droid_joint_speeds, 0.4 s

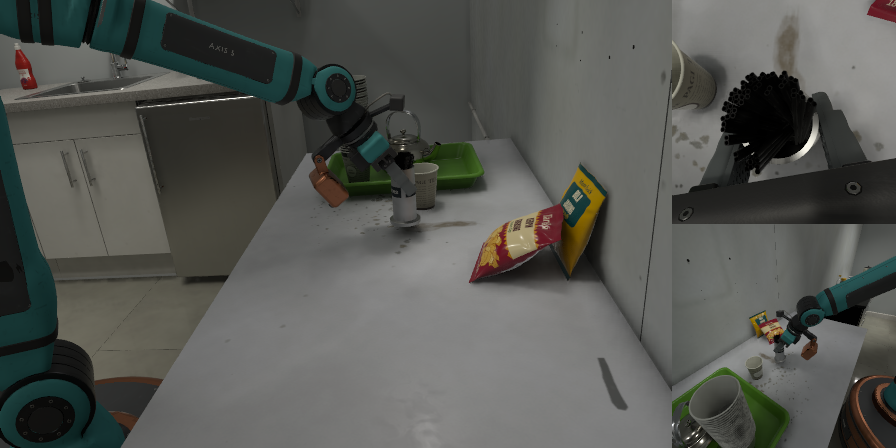R joints -51 -1 117 -17 31 -152, 511 500 95, 46 33 -82, 58 -82 0, 44. Camera 857 -414 431, -44 81 -38, 89 44 -11

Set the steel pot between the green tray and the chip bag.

[0.12, 0.29, -0.34, 0.14, 0.02, -0.22, 0.70]
